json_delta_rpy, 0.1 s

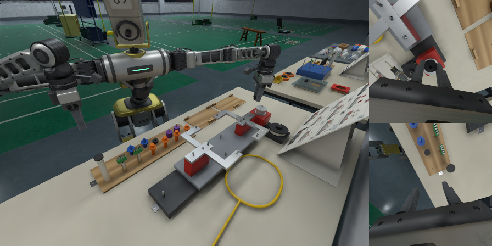R 330 -268 245, 0 0 -100, 100 9 0, 58. L 392 483 186, 1 -1 -100, -86 51 -1, 29. Base. Camera 879 -180 559, -72 38 -58, 47 88 1

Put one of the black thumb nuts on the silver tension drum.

{"left": {"position": {"x": 2.9, "y": 10.4, "z": -8.2}, "rotation": {"roll": 0.1, "pitch": 0.1, "yaw": 0.6}, "grip": 0.17}}
